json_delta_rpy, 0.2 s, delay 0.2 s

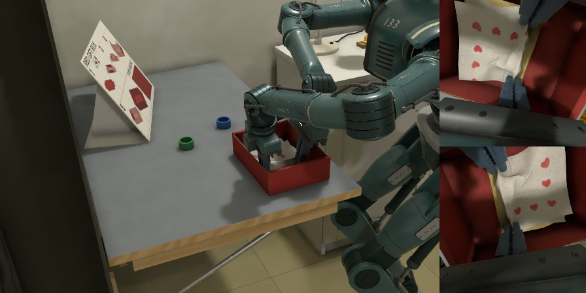R 344 147 810, 17 -14 -98, 38 -91 19, 3. L 439 186 810, -3 -22 -97, -38 90 -19, 3. Base. Camera 465 1287 1488, 7 -87 -49, -100 -4 -7

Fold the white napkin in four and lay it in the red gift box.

{"right": {"grip": 0.20}, "left": {"grip": 0.20}}
